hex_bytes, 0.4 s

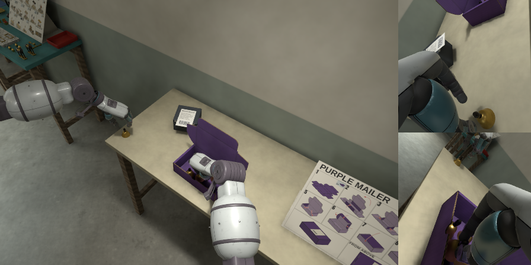R 34 946 614, 4 96 28, -69 -18 71, 0, tips 21 43 153, 24 70 155, 9 56 78. L -330 929 865, 0 98 20, -100 0 0, 20, tips 21 -30 153, 23 -86 155, 9 -54 93. Base. Camera 1809, 2 75 66, 100 -3 0

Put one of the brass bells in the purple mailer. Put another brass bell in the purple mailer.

82E7E38B180780D7F8FFF8008008008008008008008008007FC7FD8018077F97FDD5C800800800800800800800800800800800800
